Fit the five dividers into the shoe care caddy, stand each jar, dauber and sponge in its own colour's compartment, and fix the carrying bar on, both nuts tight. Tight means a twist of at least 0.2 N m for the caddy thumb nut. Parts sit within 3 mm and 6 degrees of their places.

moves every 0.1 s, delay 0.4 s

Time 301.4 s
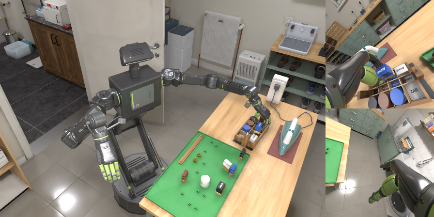C540 R448722422500600500543500410096t515488623i521606624m504606625r487607622l472604602e390726471 L654778548501600500420501560028t516475624i524432625m507432625r490457556l478458551e583741618

hold
L499499501
R499499501
hold
L499499501
hold
L499499501
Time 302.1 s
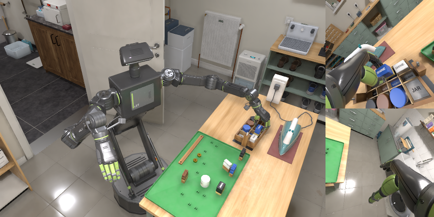C540 R448722422500600500543500410096t515488623i521606624m504606625r487607622l472604602e390726471 L654782548500600500422501562028t516475624i524432625m507432625r490457556l478458551e582742618

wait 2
L498503500502500498500
L497507499503500497500
L497507499502500498500
L499505500
L499503501
hold
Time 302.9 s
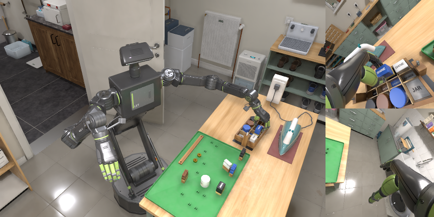C540 R448722422500600500543500410096t515488623i521606624m504606625r487607622l472604602e390726471 L654784548503600502422501562028t516475624i524432625m507432625r490457556l478458551e582743619

hold
hold
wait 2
L499498500
L499497500
hold
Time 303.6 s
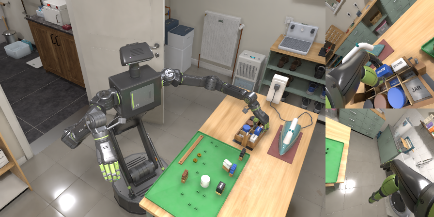C540 R448722422500600500543500410096t515488623i521606624m504606625r487607622l472604602e390726471 L654786548503600503422501562028t516475624i524432625m507432625r490457556l478458551e582744619

hold
L499499501
L499500501
L499505501
L499511501501500499500
L498514500
L498513500t500491498i500505499m499505498
L499508501t500497500i500502500m500502500
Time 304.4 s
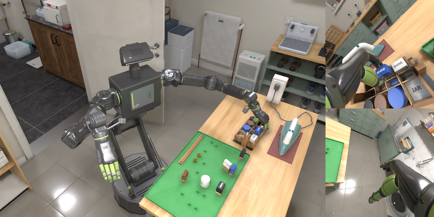C540 R448722422500600500543500410096t515488623i521606624m504606625r487607622l472604602e390726471 L654786548503600503422501562028t516475624i524432625m507432625r490457556l478458551e582744619

Lt500501500i500499500m500499500
Lt500503500i500497500m500497500
Lt500503500i500496500m500496500
hold
Lt500501500r500502504l501502502
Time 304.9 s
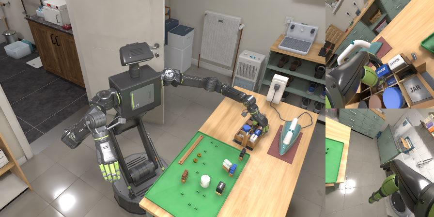C540 R448722422500600500543500410096t515488623i521606624m504606625r487607622l472604602e390726471 L654792548504600504422501562029t516476624i524432626m506432625r490457556l478458551e581746619

Lr500501503l500501503
Li499500500r500502507l501502505
Lr500501505l500501504
Lr500500504
Lr500500502l500500502
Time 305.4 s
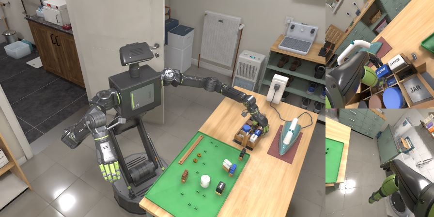C540 R448722422500600500543500410096t515488623i521606624m504606625r487607622l472604602e390726471 L654792548504600504422501563037t515479625i524427626m507427626r490458558l478459552e581746619

Lr500500502
L499496500l501500502
L499484500r500500501
L497470499t500499500i500501500m500501500
L488462495t500495499i500503499m500503499e503487501
